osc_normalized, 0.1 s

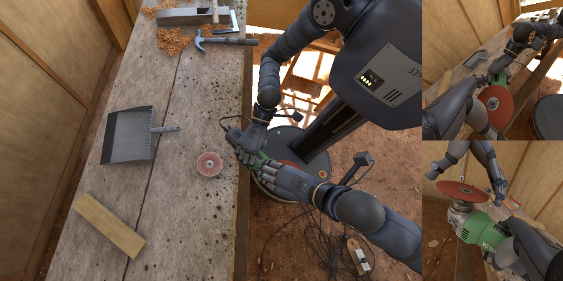R 425 -83 119, 19 38 -91, 94 20 28, 29, tips 21 25 122, 19 74 124, 4 63 123, -12 64 121, -28 70 109. L 418 16 214, -24 -6 -97, -35 94 3, 96, tips 15 25 116, 21 -119 116, 4 -119 117, -13 -120 113, -28 -114 95. Camera 659 -17 793, -23 -31 -92, -77 63 -1

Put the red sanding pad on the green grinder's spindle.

[0.000, 0.000, 0.000, 0.000, 0.000, 0.000, 0.72, 0.000, 0.000, 0.000, 0.000, 0.000, 0.000, 0.000, 0.000, 0.000, 0.000, 0.000, 0.000, 0.000, 0.000, 0.000, 0.000, 0.000, 0.000, 0.000, 0.000, 0.000, -1.00, 0.000, 0.000, 0.000, 0.000, 0.000, 0.000, 0.000, 0.000, 0.000, 0.000, 0.000, 0.000, 0.000, 0.000, 0.000]
